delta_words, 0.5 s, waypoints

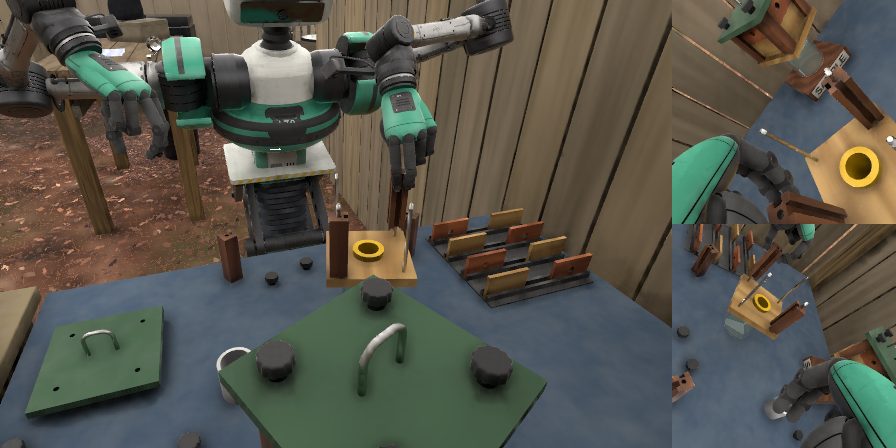R -301 218 590, -3 99 -14, 96 -1 -26, 44, tips 15 18 124, 24 76 125, 6 77 126, -10 40 66, -21 40 59. L 107 277 612, 14 99 1, -6 0 100, 24, tips 15 -26 124, 24 -64 125, 6 -65 125, -10 -42 56, -22 -41 51. Base. Camera 513, 0 51 86, 100 0 0

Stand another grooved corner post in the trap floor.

R right 0 close 1t500500500i500500500r500500500l499500499 L down 24 tipaway 0 close 15t501489497i499507498m500503499r500500500l501500500 B500500500
